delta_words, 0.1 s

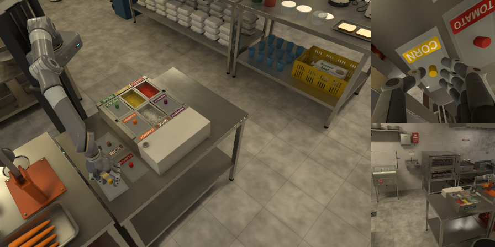R -432 1091 609, 11 99 -9, 98 -9 17, 34, tips 0 -30 176, 30 27 178, 0 28 178, -30 27 178. Base. Camera 1929, -4 75 66, 100 5 0

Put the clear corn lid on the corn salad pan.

R down 3 tipaway 0 close 22t500512500i500489500m500488500r500489500 B500500500
